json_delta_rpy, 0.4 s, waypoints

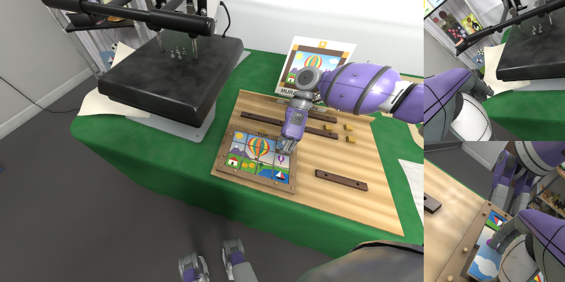R 366 -364 49, 1 -1 -100, -80 60 -1, 47, tips 15 14 124, 24 77 126, 6 76 125, -10 43 55. L 357 239 408, 0 0 -100, -100 0 0, 96, tips 15 12 123, 21 -106 124, 4 -106 125, -13 -107 122. Base. Head -16 57. Camera 158 -19 519, 53 -15 -84, -28 -96 0

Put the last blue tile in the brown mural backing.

{"right": {"position": {"x": -6.5, "y": -0.5, "z": -10.9}, "rotation": {"roll": 0.1, "pitch": 0.6, "yaw": 2.3}, "grip": 0.34, "thumb": {"thumb_x": 0.5, "thumb_y": 12.2, "thumb_z": -1.3}, "index": {"index_x": -0.3, "index_y": -3.8, "index_z": -0.4}, "middle": {"middle_x": -0.2, "middle_y": -7.3, "middle_z": -1.5}, "ring": {"ring_x": 0.0, "ring_y": -0.4, "ring_z": 0.2}}, "left": {"position": {"x": 0.6, "y": 0.1, "z": 0.2}}, "base": {"forward": 0.1, "left": 0.1, "turn_left": 0.0}}
